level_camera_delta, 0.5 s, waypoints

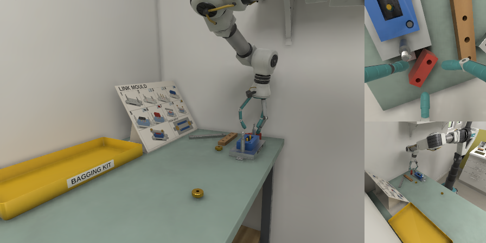R 303 249 929, -5 98 21, -19 -22 96, 59, tips 0 -36 200, 31 18 199, -31 18 199. Base. Camera 309, -1 22 98, 100 4 0

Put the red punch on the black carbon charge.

R500529509475499494483t500510500i492496500m508495500 B500500500
